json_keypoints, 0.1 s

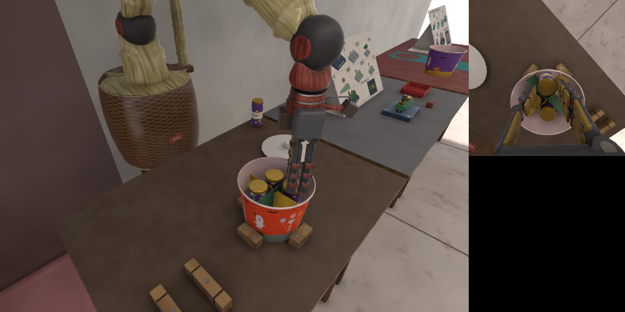R 753 29 150, 0 0 -100, 78 -62 0, 50. Camera 1015 -343 528, -64 49 -59, 62 78 -2
{"arm": {"points": [753.6, 29.3, 269.6, 725.6, 51.0, 149.7, 780.8, 7.3, 149.6]}}

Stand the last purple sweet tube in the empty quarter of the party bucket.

{"arm": {"points": [733.6, 42.2, 304.7, 699.1, 66.3, 184.8, 766.9, 17.7, 184.5]}}
